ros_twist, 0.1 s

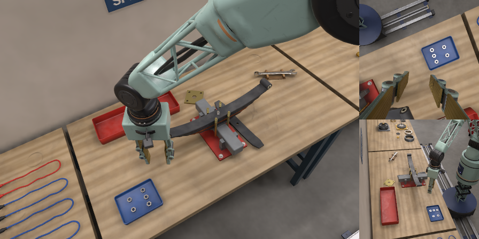R 669 459 199, 1 2 -100, 52 85 2, 60. Base. Camera 224 539 960, 57 -23 -79, -48 -87 -9

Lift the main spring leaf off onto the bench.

twist: {linear: {x: 0.061, y: -0.237, z: 0.142}, angular: {x: -0.07, y: 0.02, z: -0.83}}
gripper: {position: 0.060}
cmd_vel: {linear: {x: 0.000, y: 0.000}, angular: {z: 0.00}}
